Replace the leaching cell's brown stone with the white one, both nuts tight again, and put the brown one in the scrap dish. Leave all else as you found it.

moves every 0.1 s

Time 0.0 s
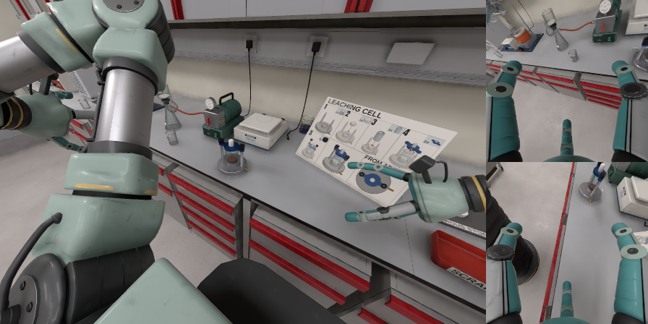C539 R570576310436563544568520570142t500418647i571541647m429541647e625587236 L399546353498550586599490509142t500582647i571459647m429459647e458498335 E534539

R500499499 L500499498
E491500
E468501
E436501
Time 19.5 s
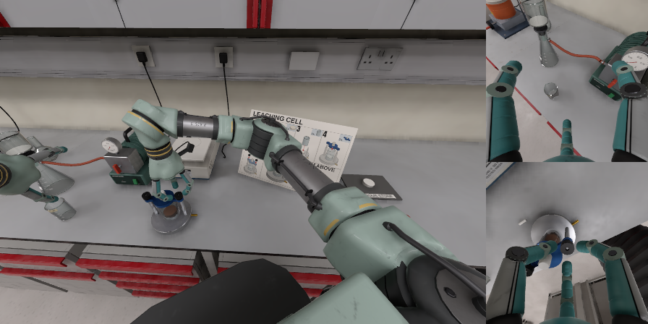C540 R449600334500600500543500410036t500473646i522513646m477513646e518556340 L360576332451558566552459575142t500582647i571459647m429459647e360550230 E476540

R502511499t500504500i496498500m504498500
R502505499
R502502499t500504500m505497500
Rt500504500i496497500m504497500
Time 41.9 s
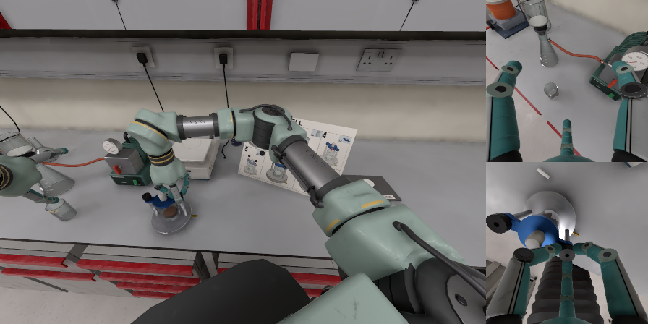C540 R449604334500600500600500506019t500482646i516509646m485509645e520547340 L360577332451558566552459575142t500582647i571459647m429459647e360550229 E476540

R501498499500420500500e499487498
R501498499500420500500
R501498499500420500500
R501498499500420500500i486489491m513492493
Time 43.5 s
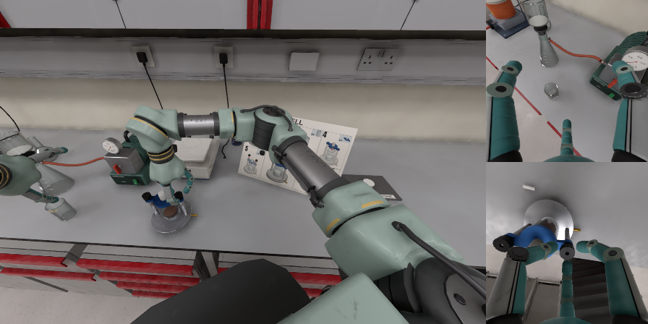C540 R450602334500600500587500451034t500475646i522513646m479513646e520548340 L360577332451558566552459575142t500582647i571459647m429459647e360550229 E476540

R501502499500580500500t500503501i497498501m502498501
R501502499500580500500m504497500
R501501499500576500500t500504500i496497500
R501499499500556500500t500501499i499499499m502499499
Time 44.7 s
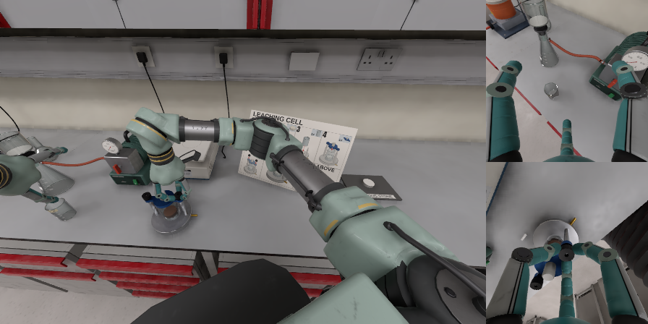C540 R449603334500600500521500402020t500481645i515509646m485508645e519555340 L360577332451558566552459575142t500582647i571459647m429459647e360551230 E476540

R502498499500427500500
R501498499500422500500
R501498500500420500500
R501498500500420501500
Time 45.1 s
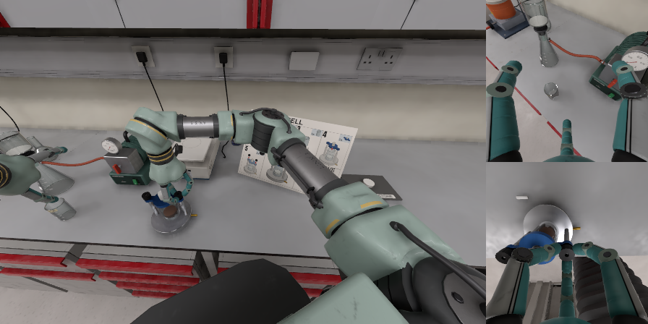C540 R450603334501600500588500453020t500481645i515510646m485508645e519549340 L360577332451558566552459575142t500582647i571459647m429459647e360551229 E476540

R501498499500420501500
R501498499500420500500e499485498
R501498499500420500500i487490492
R501498499500420500500
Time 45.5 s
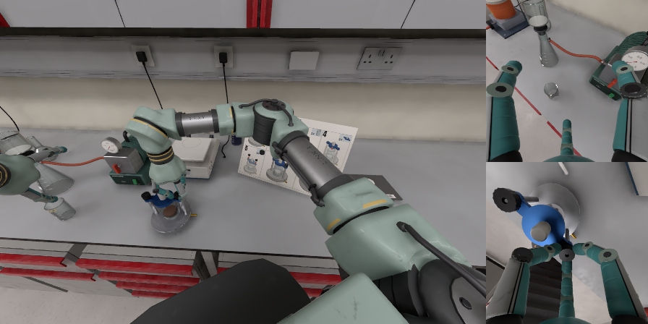C540 R450602334500600500592500539020t500481645i515510646m485509645e520543340 L360576332451558566552459575142t500582647i571459647m429459647e360550229 E476540

R501498499500420500500
R501498499500420500500
R501498498500419500500
R501498498500446500500t500505498i493495497m507496497
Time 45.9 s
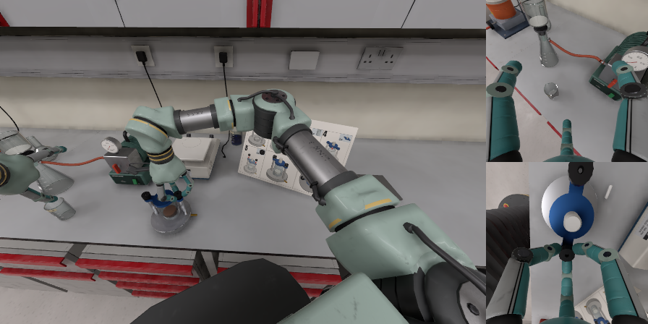C540 R450602334500600501528499596020t500481645i515509646m485509645e520538339 L360576332451558566552459575142t500582647i571459647m429459647e360550229 E476540

R501497498500494500500t500499500i499500500m501500500e498502500
R501496498499539500500t500498500i501501500m499501500
R501495498499566501500t500497500i502501500m498501500
R502496499500577501500t500496500i503502499m497500499
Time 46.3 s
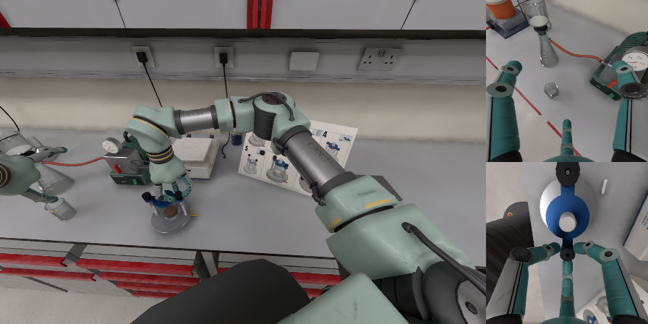C540 R449602334500600500560500580026t500479645i518511646m482511646e520539339 L360577332451558566552459575142t500582647i571459647m429459647e360551229 E476540

R502497499500580500500t500498500m498500499e500516502
R502498500500580500500
R502498500500580500500t500499501i503501501m498501501
R502499500500580500500t500498501m497502501
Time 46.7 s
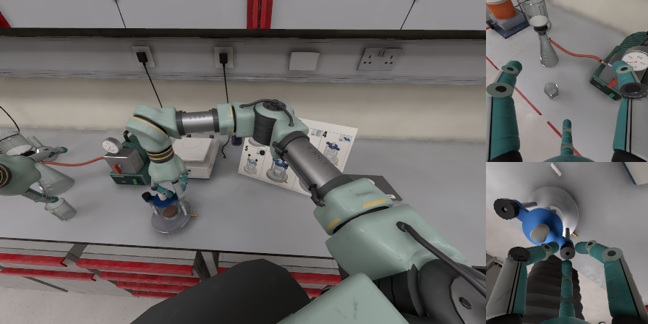C540 R450601334500600500600500504030t500477646i520512646m480511646e520544340 L360577332451558566552459575142t500582647i571459647m429459647e360551230 E476540

R501500499500580500500i503501501e498521501
R501501499500580500500t500498500
R501502499500580500500
R502502499500580500500t500504500i496498500m503498500
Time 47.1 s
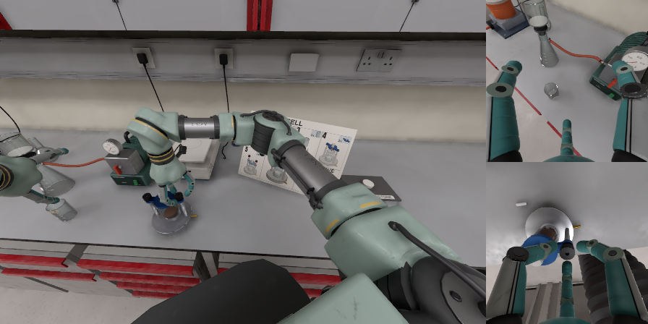C540 R449603334500600500566500425035t500475646i522513646m478513646e520551340 L360578332451558566552459575142t500582647i571459647m429459647e360551230 E476540

R502502499500580500500
R502500499500567500500
R501500499500543500500t500504500i496497500m503498500
R501499499500507500500t500501500i499499500m501500500
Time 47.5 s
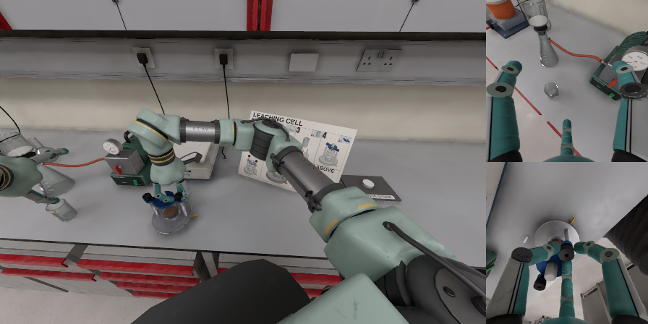C540 R450604334500600500504500400025t500480646i517510647m482510646e519556340 L360578332451558566552459575142t500582647i571459647m429459647e360551229 E476540

R501499499501470500500t500505498i494496497m506497497e499495500
R502498499501442500500t500509496i489494494m511494495
R502499499500427500500t500506497i492495496m507496497
R501498499500422500500i495496497m504498498
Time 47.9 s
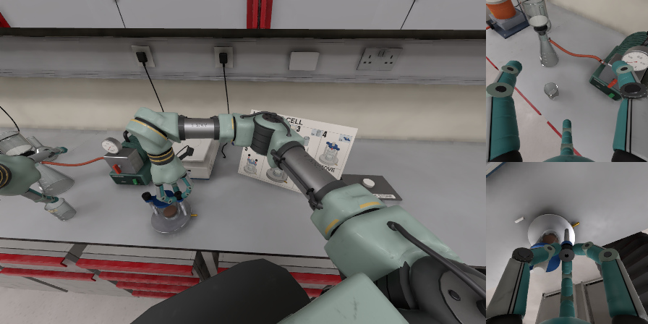C540 R450603334500600500559500419021t500481646i515510645m485509645e519552340 L360577332451558566552459575142t500582647i571459647m429459647e360551229 E476540

R501498499500421500500t500506498i494495497m506497498e499482499
R501498499500420500500t500507497i492494496m507496497
R501498499500420500500t500508497i490492495m509495496
R501498499500420500500t500509496i488491494m511494495e498485498
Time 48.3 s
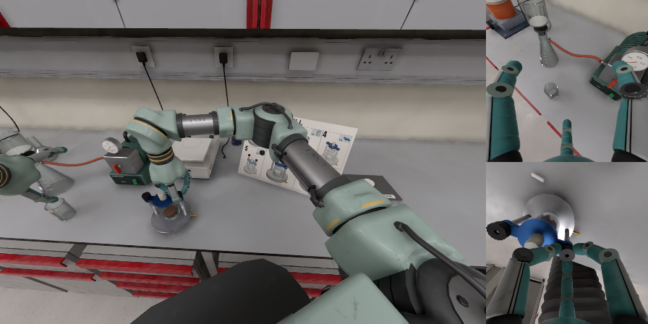C540 R449603334500600500600500495020t500482646i516510646m485509645e520546340 L360577332451558566552459575142t500582647i571459647m429459647e360551229 E476540

R501498499500420500500t500510495i487490492m512493493
R501498499500420500500
R501498499500420500500
R501498499500420500500i487491493e499490498
